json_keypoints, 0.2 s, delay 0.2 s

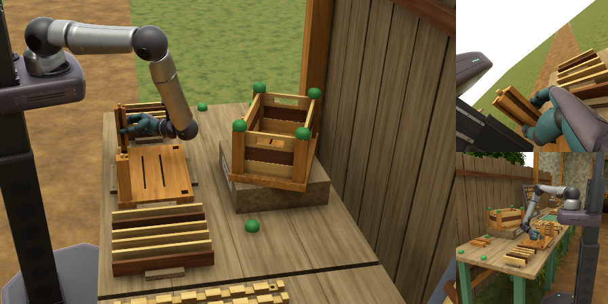R 260 -31 117, -95 20 -23, 21 98 -1, 29, tips 15 24 124, 24 68 125, 6 68 125, -10 43 56, -22 42 51. Base. Camera -93 -1647 977, 36 78 -51, 91 -42 1
{"arm": {"points": [374.4, -55.3, 143.9, 254.9, -54.6, 116.9, 265.3, -6.9, 116.5], "thumb": [15.1, 23.7, 123.9], "index": [24.2, 67.5, 125.2], "middle": [6.4, 67.7, 125.0], "ring": [-9.7, 43.1, 55.7], "little": [-22.0, 41.7, 51.1]}, "base": [0.0, 0.0, 0.000]}

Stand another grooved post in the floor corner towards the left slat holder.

{"arm": {"points": [375.1, -55.8, 129.0, 257.2, -48.2, 101.6, 264.3, -15.0, 101.2], "thumb": [18.1, 42.7, 118.9], "index": [22.2, 56.5, 122.2], "middle": [6.0, 58.9, 121.8], "ring": [-9.8, 42.5, 55.9], "little": [-21.5, 41.3, 51.9]}, "base": [-0.1, -0.1, 0.000]}
